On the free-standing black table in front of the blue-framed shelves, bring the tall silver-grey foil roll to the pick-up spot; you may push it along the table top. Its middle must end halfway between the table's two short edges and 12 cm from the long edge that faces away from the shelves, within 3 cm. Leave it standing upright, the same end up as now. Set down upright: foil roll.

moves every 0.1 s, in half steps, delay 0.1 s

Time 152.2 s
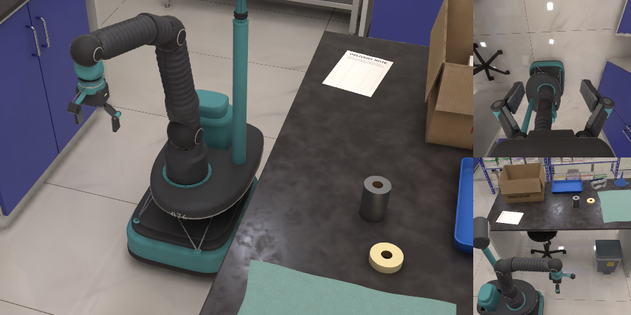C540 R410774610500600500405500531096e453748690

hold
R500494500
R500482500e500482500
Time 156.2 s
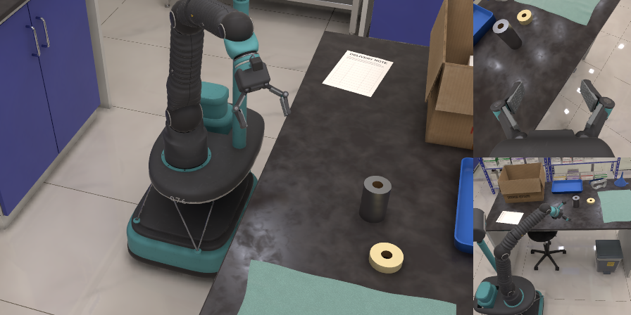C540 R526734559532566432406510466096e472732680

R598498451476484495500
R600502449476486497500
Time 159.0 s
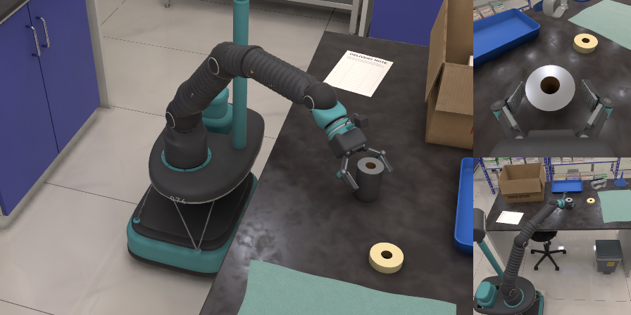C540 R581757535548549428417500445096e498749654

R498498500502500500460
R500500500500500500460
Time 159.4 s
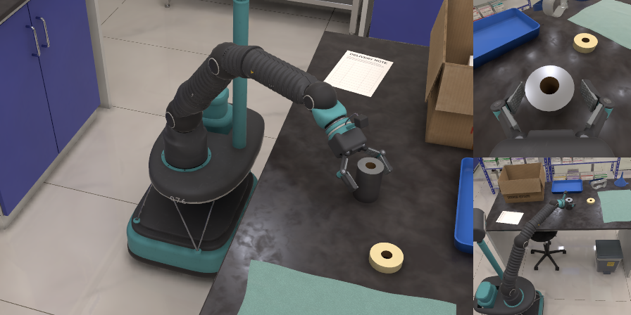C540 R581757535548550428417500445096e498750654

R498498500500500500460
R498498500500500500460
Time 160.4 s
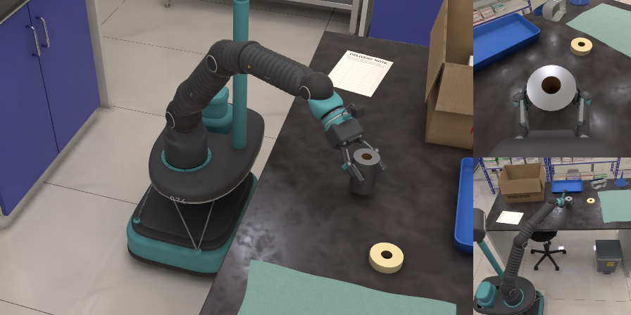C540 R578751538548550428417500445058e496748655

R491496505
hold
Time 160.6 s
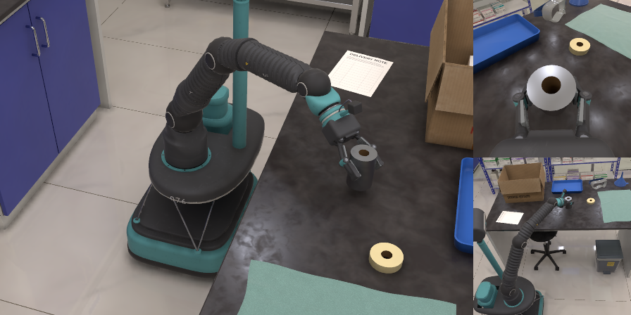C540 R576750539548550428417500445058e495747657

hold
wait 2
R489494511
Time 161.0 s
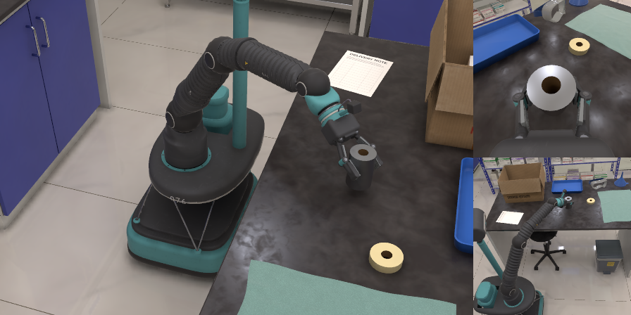C540 R576750538548550428417500445058e495747657

R473492521
R452488535
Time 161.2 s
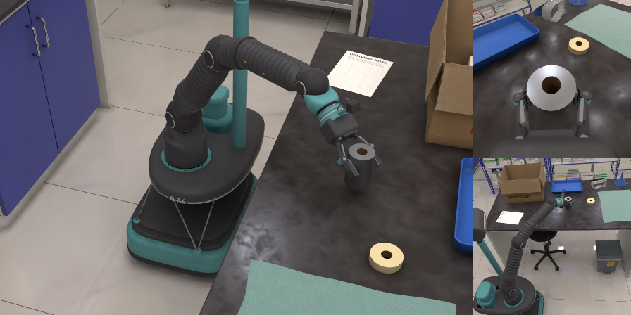C540 R575749540548550428417500445058e494746658

R436492547
R423494558
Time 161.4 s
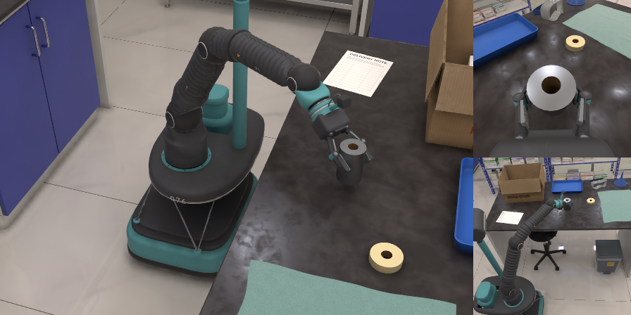C540 R569749544548550428417500445058e490742662

R421504559
R434520549
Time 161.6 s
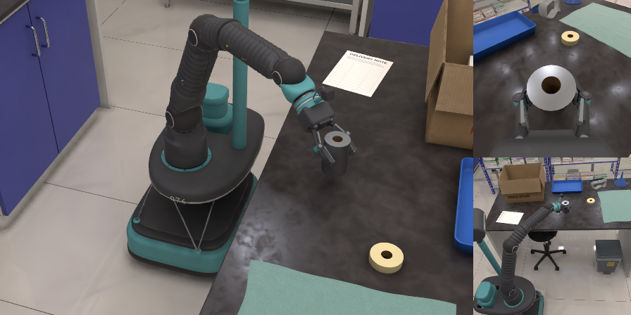C540 R558749552548549428417500445058e480735675

R456532535
R476536517
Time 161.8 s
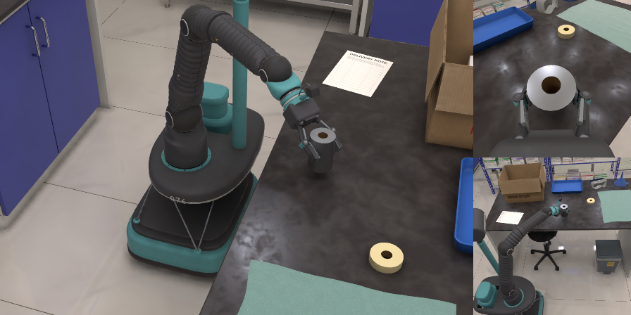C540 R554751555548549428417500444058e477733678

R489528507
R498522502
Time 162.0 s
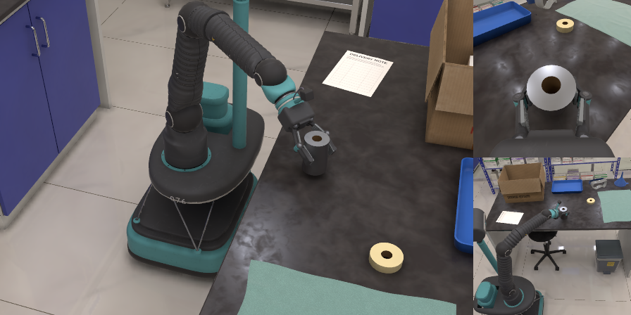C540 R552755556548550428417500445058e475732681

R500514500
hold
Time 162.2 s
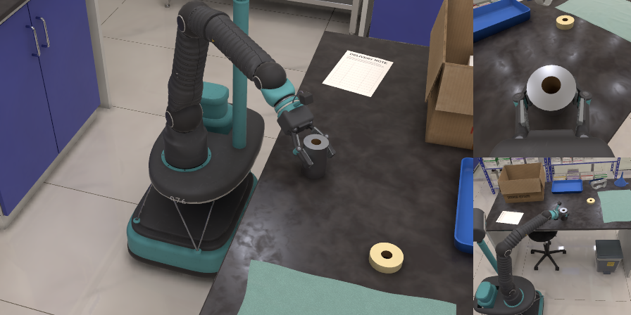C540 R552757556548550428417500445058e475732681

hold
R500500500500500500538
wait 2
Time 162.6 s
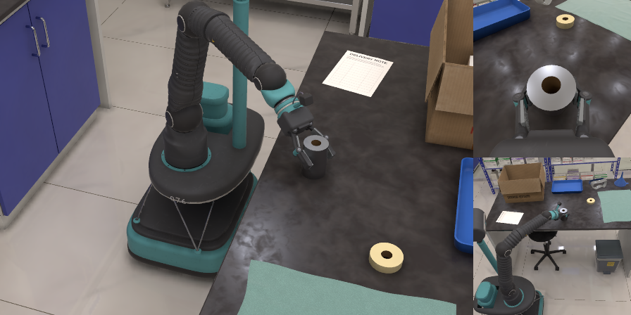C540 R552757556548550428417500445058e475732681

hold
hold
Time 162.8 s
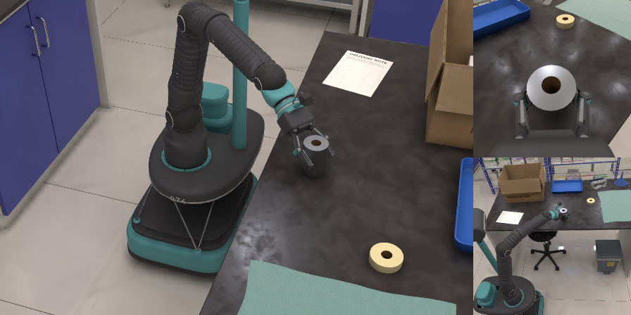C540 R552757556548550428417500445067e475732681

hold
R500500500
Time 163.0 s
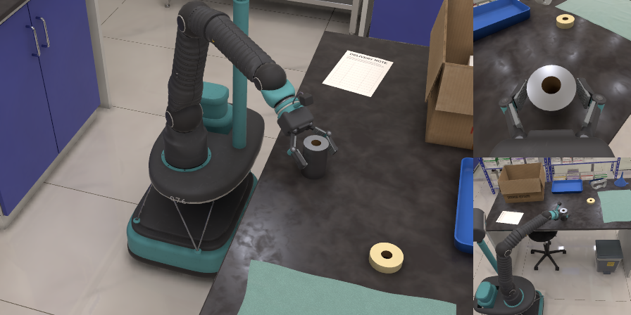C540 R552757556548550428417500445093e475732681

hold
hold
R495492507
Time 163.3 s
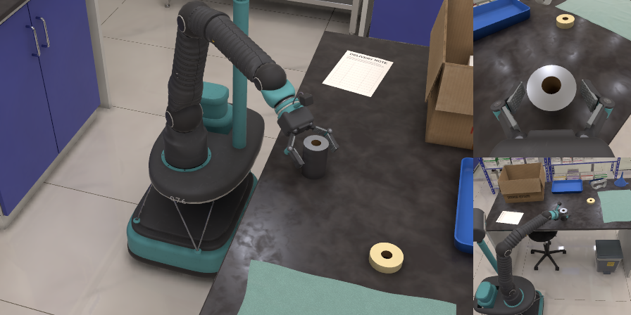C540 R552757556548550428417500445096e475732681

R490480517
R481462530
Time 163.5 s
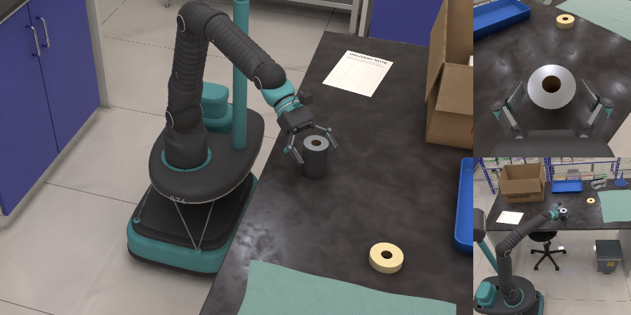C540 R551755558548550428417500445096e474732683

R473450541
R466440551
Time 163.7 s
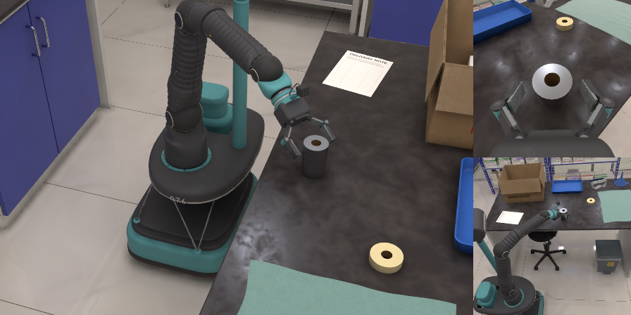C540 R549752561548550428417500445096e473731685

R466440551
R469446545
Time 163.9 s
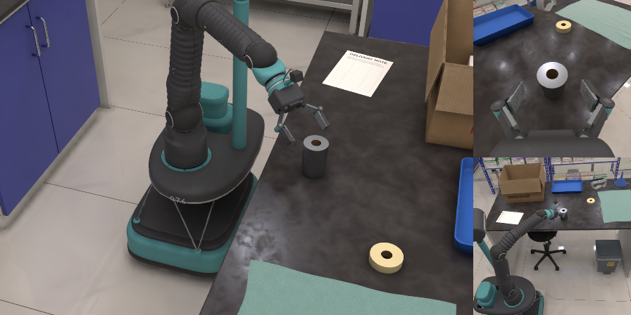C540 R544744568548550428417500445096e468729692

R476456536
R483470526
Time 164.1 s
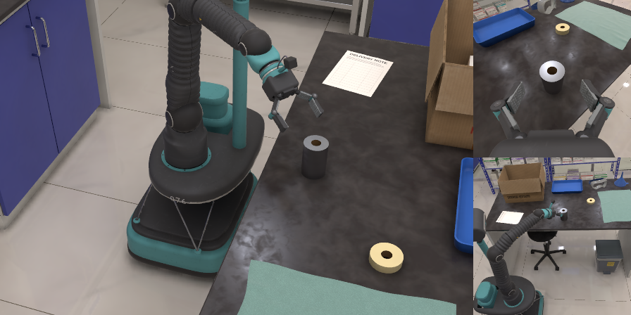C540 R542739572548550428417500445096e466729696

R490482515
R495490507
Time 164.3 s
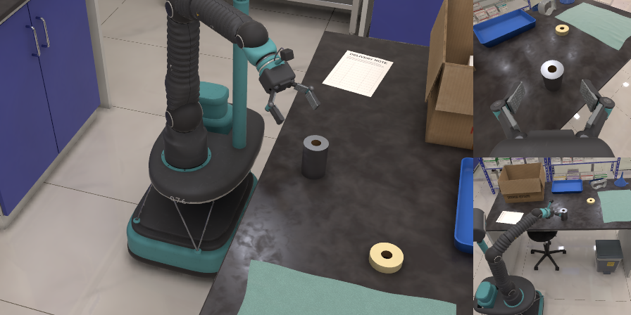C540 R540737574548550428417500445096e465729697

hold
hold
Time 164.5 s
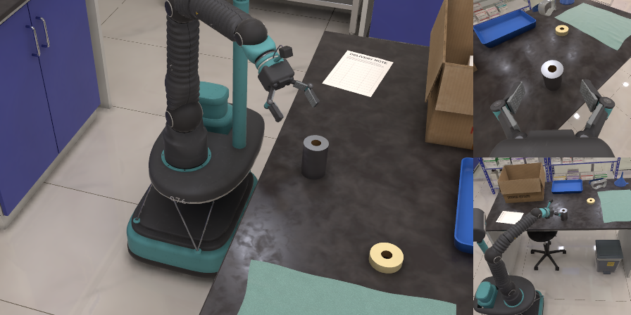C540 R540736574548550428417500445096e465729698

hold
hold
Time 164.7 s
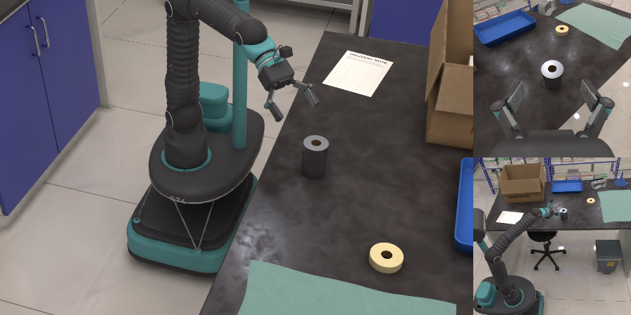C540 R540736574548550428417500445096e465729698

hold
hold
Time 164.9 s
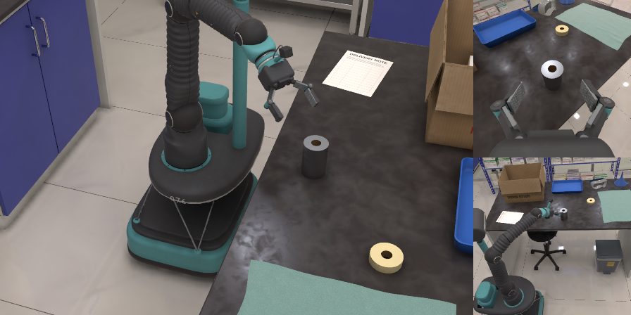C540 R540736574548550428417500445096e465729697

hold
hold
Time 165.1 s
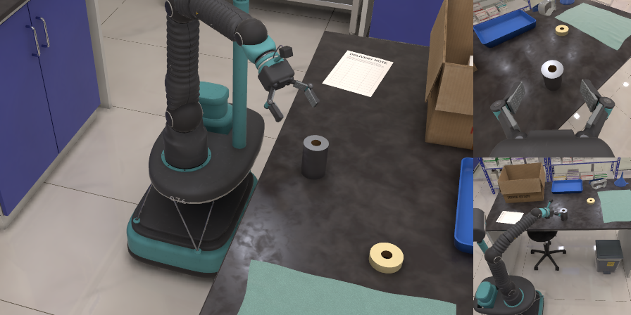C540 R540736574548550428417500445096e465729697

hold
hold
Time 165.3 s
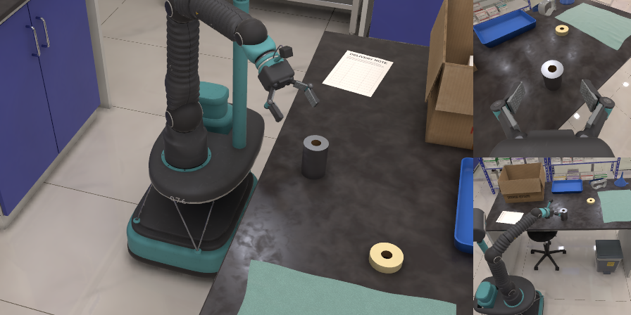C540 R540736574548550428417500445096e465729697

done
